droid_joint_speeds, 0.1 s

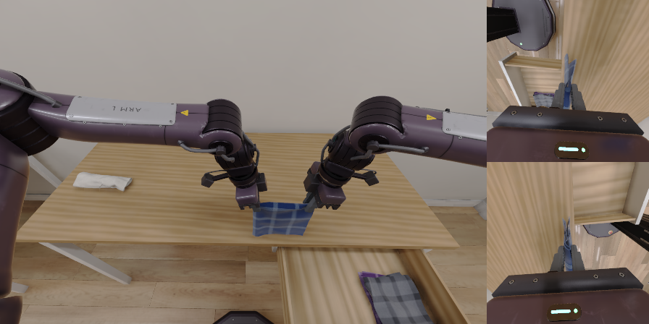R joints 117 55 -113 122 -74 16 67, 413 -185 1031, 0 15 -99, -100 2 0, 13. L joints 109 21 -104 109 -62 15 91, 414 -37 1031, 0 -26 -97, 100 -1 0, 12. Torso joints 768. Base. Head 0 45. Camera 137 0 1481, 70 0 -71, 0 -100 0

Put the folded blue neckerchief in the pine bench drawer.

[0.00, 0.01, 0.00, 0.00, 0.00, 0.00, -0.01, 0.94, 0.00, -0.01, 0.00, -0.01, 0.00, 0.00, 0.00, 0.94, 0.000, -0.051, -0.283, -0.01, 0.00, 0.00]
